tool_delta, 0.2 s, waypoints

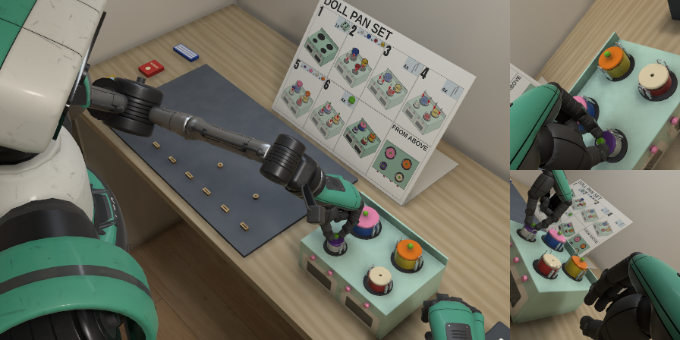R 273 892 536, 4 86 50, 7 -50 86, 12, tips 15 33 124, 21 60 125, 4 61 125, -12 61 122, -28 63 109. L 147 910 736, -1 100 -1, -96 -1 -29, 0, tips 15 -36 125, 16 -58 126, 7 -43 69, -10 -42 61, -21 -40 56. Base. Camera 1029, 0 71 70, 100 0 0

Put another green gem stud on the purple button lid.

R500500500500500500500t500500500i500500500m500500499r500500500l500500500 L500500500500501500504t500502500i500496500m500500500r499501501l501500501
